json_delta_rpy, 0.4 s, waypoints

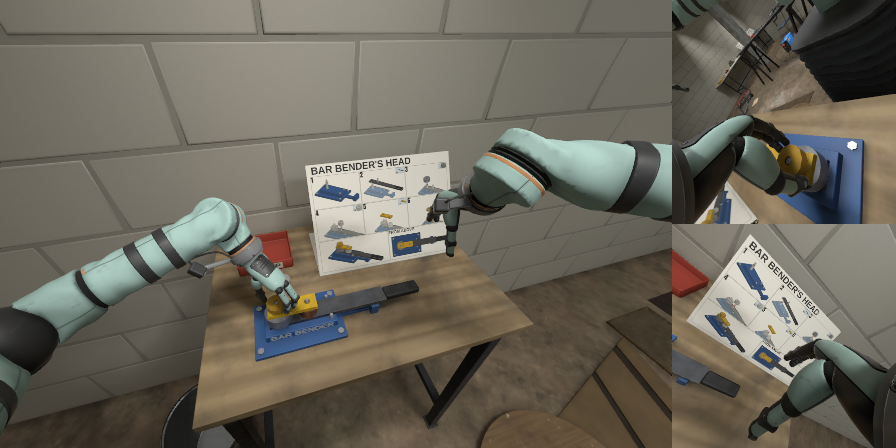R 526 -200 244, 0 0 -100, 100 0 0, 81, tips 13 -10 103, 18 89 104, 3 90 105. L 480 122 95, 1 0 -100, 39 92 0, 45, tips 13 -11 105, 18 -68 106, 4 -68 106. Base. Camera 160 0 548, 79 -1 -61, -1 -100 0

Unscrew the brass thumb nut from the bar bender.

{"right": {"position": {"x": 0.0, "y": -0.8, "z": -0.2}, "rotation": {"roll": 0.0, "pitch": 0.1, "yaw": 0.0}}, "left": {"position": {"x": 0.4, "y": -1.5, "z": 1.0}, "rotation": {"roll": 0.2, "pitch": 0.3, "yaw": -31.9}, "grip": 0.27, "thumb": {"thumb_x": 0.7, "thumb_y": -16.6, "thumb_z": -2.9}, "index": {"index_x": 0.0, "index_y": 12.9, "index_z": -2.0}, "middle": {"middle_x": 0.0, "middle_y": 8.7, "middle_z": -1.5}}, "base": {"forward": 0.2, "left": 0.0, "turn_left": 0.0}}
